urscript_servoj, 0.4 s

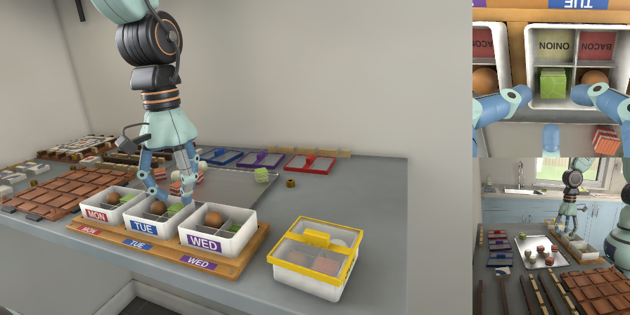R joints -9 12 133 -4 27 -64, 324 50 923, 0 -1 -100, 25 97 -1, 41, tips 0 -29 147, 25 15 147, -24 14 147. Torso joints 279. Base. Camera 63 -368 1146, 66 67 -34, 68 -73 -11
servoj([-0.1528, 0.2133, 2.3240, -0.0654, 0.4790, -1.1135])
rq_move(181)
set_thumb([0.000, -0.029, 0.147])
set_index([0.025, 0.015, 0.147])
set_middle([-0.024, 0.014, 0.147])
set_torso([0.279])
set_base([0.000, 0.000, 0.0000])

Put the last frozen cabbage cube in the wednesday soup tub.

servoj([-0.1456, 0.2168, 2.3042, -0.0394, 0.4960, -1.1584])
set_index([0.025, 0.014, 0.147])
set_middle([-0.025, 0.014, 0.147])
